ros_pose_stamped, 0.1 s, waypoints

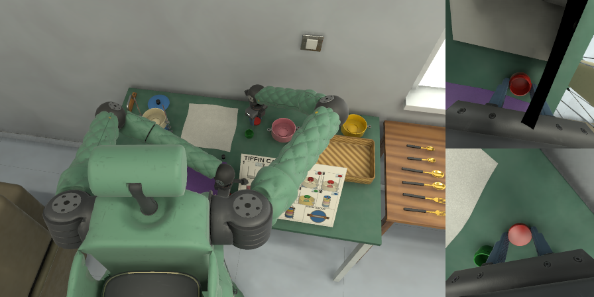R 843 -305 14, 0 0 -100, 70 -71 0, 46. L 427 -160 22, 0 0 -100, -98 18 0, 43. Base. Camera -306 -233 1672, 51 5 -86, 2 -100 -5
right_pose: {position: {x: 0.8427, y: -0.3047, z: 0.0137}, orientation: {x: -0.925, y: -0.380, z: 0.000, w: 0.002}}
right_gripper: {position: 0.0455}
left_pose: {position: {x: 0.4274, y: -0.1599, z: 0.0222}, orientation: {x: -0.641, y: 0.767, z: 0.001, w: 0.001}}
left_gripper: {position: 0.0431}
base: {forward: 0.0000, left: 0.0000, turn_left: 0.000}

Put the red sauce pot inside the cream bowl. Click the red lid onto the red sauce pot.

right_pose: {position: {x: 0.8426, y: -0.3048, z: 0.0135}, orientation: {x: -0.925, y: -0.380, z: -0.001, w: 0.003}}
right_gripper: {position: 0.0409}
left_pose: {position: {x: 0.4274, y: -0.1598, z: 0.0244}, orientation: {x: -0.643, y: 0.766, z: -0.001, w: 0.000}}
left_gripper: {position: 0.0384}
